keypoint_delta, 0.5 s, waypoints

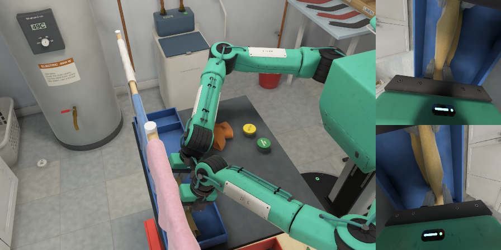R -83 868 580, -41 91 -12, -87 -42 -26, 20. L -49 868 464, -40 91 -11, 87 42 26, 19. Base. Camera 923, -3 71 70, 100 5 0

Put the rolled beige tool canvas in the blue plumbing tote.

R516508504485493496497496499 L516507505481494495494496499 B500500500
